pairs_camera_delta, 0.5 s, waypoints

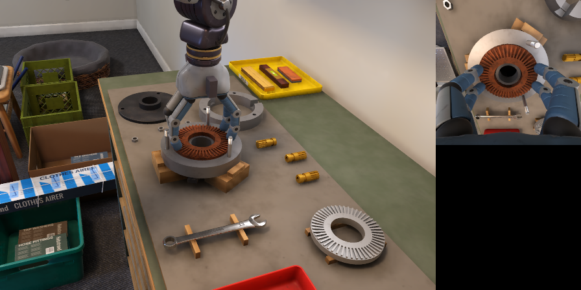R -31 -22 736, -5 83 56, 93 -16 32, 88, tips 19 -51 147, 18 53 147, -18 53 147, -18 -53 147. Base. Camera 483, 4 -83 -56

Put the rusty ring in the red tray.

position x=+0 y=-9 z=-7 rotation rx=+0.1 ry=-0.5 rz=+0.2 grip=-15 thumb thumb_x=+0 thumb_y=+25 thumb_z=-2 index index_x=+0 index_y=-39 index_z=-5 middle middle_x=+0 middle_y=-39 middle_z=-5 ring ring_x=+0 ring_y=+40 ring_z=-5 | base forward=+0 left=+0 turn_left=+0.0
